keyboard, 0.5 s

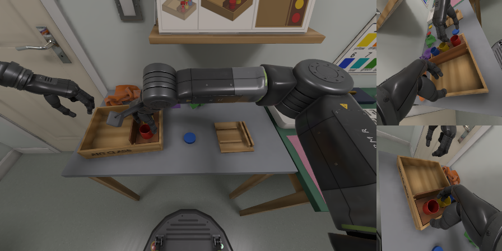R -143 356 281, 0 100 0, -74 0 67, 61, tips 15 9 125, 24 85 126, 7 85 125, -10 40 66, -22 40 59. L -371 328 316, 0 100 0, -91 0 -42, 35, tips 15 -22 124, 24 -71 125, 6 -72 125, -10 -40 66, -22 -39 59. Base. Head 0 42. Camera 469, 0 79 62, 100 0 0

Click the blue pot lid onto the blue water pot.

R> d68 f8 w2 e6 z10
